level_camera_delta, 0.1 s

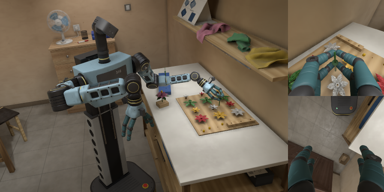R -78 629 845, 0 100 0, 76 0 65, 112, tips 19 -66 131, 19 66 131, -19 66 131, -19 -66 131. L 449 838 1422, 68 50 -53, -62 0 -79, 0, tips 19 6 130, 19 -7 130, -19 -11 132, -19 7 132. Base. Camera 956, -4 48 87, 100 8 0

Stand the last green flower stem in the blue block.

R500500500500500500500 L447498555500504500500t500498499i500504498m500507497r500493497 B500500500
